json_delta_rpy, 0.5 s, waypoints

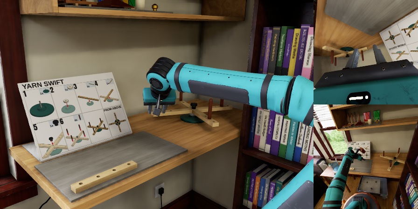R 431 -44 170, 54 -41 -73, 59 81 -2, 42. Camera -299 657 481, 69 -67 -28, -69 -72 2

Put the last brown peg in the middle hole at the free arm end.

{"arm": {"position": {"x": 7.3, "y": 59.3, "z": -14.3}, "rotation": {"roll": 0.0, "pitch": 0.0, "yaw": -0.4}}}
